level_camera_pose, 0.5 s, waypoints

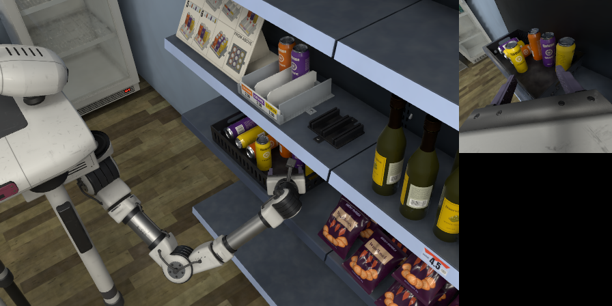R 61 1108 1095, 5 38 92, 100 -3 -5, 80. Base. Camera 1259, -7 68 73, 99 11 0
R515777524505538592600497495080 B500500500

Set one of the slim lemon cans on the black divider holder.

R540785542506548587600500493080
